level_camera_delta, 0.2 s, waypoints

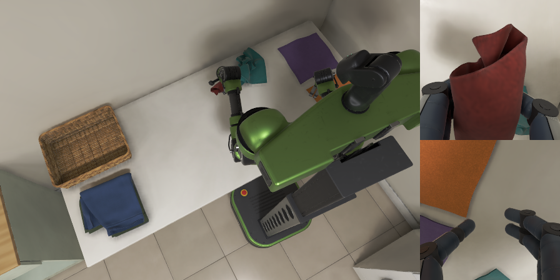R 518 1418 824, 0 100 0, -52 0 -85, 39, tips 0 -28 145, 12 27 147, -12 27 147. L 29 1373 822, 2 100 0, -44 1 90, 7, tips 0 11 143, 12 -13 144, -12 -13 145. Base. Camera 1560, -3 93 36, 100 3 0

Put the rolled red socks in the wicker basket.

R501500500500498500501t500500500i500500500m500500500 L501500501500500500493t500477486i500520491m500520491 B500510500
